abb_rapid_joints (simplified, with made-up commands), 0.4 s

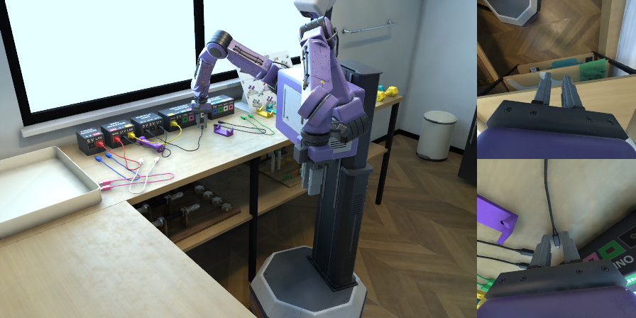R joints 126 18 -53 101 62 -47 30, 317 -614 23, -2 -5 -100, 96 -28 0, 26. L joints 160 -14 -57 114 49 -81 -42, 330 486 276, 0 0 -100, 0 100 0, 24. Torso joints 682. Base. Camera 804 1269 801, -30 -84 -45, -94 34 0
T_ROB_R: MoveAbsJ [126.3,18.4,-53.3,100.8,62.0,-47.4,30.1], v10, fine, tool0;
T_ROB_R: g_MoveTo 25.7;
T_ROB_L: MoveAbsJ [160.3,-13.6,-57.1,113.8,48.9,-81.4,-41.6], v10, fine, tool0;
T_ROB_L: g_MoveTo 23.7;
Set_torso [682.1];
Set_base [0.0,0.0,0.0];

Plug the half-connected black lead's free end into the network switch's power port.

T_ROB_R: MoveAbsJ [125.8,18.9,-52.7,100.7,62.1,-46.5,29.6], v20, fine, tool0;
Set_base [0.2,0.0,0.0];
